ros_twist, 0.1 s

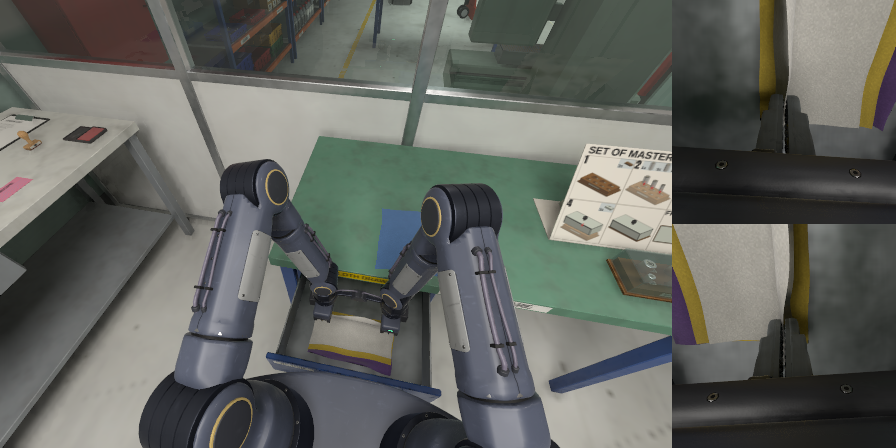R 383 -82 738, 0 0 -100, 100 -2 0, 2. L 387 102 738, 0 0 -100, -100 2 0, 2. Base. Head 10 50. Camera 49 14 1586, 63 11 -77, 17 -98 0

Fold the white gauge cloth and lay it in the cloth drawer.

right_twist: {linear: {x: 0.025, y: -0.004, z: -0.041}, angular: {x: 0.00, y: 0.00, z: 0.00}}
right_gripper: {position: 0.000}
left_twist: {linear: {x: 0.030, y: 0.001, z: -0.042}, angular: {x: 0.00, y: 0.00, z: 0.00}}
left_gripper: {position: 0.000}
cmd_vel: {linear: {x: 0.000, y: 0.000}, angular: {z: 0.00}}
head: {pan: 0.00, tilt: 0.00}
